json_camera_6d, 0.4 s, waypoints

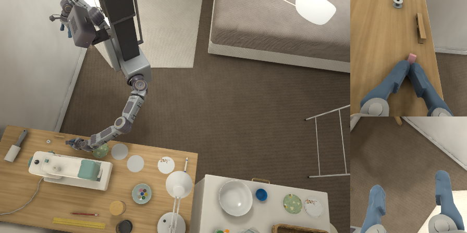R -718 -554 1561, -33 66 67, -72 -64 27, 72. L -686 172 1573, -81 -6 59, 32 -88 35, 0. Base. Camera 1570, 3 -35 -93
{"right": {"position": [-0.718, -0.554, 1.561], "rotation": [-0.606, 0.398, -0.688, -0.723, -0.636, 0.269], "gripper": 0.072}, "left": {"position": [-0.686, 0.172, 1.573], "rotation": [-0.497, -0.466, -0.732, 0.318, -0.883, 0.346], "gripper": 0.000}, "base": [0.000, 0.000, 0.000]}

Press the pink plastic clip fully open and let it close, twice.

{"right": {"position": [-0.717, -0.555, 1.561], "rotation": [-0.607, 0.399, -0.688, -0.723, -0.636, 0.269], "gripper": 0.072}, "left": {"position": [-0.685, 0.168, 1.566], "rotation": [-0.506, -0.464, -0.727, 0.316, -0.884, 0.345], "gripper": 0.000}, "base": [0.000, 0.000, 0.000]}
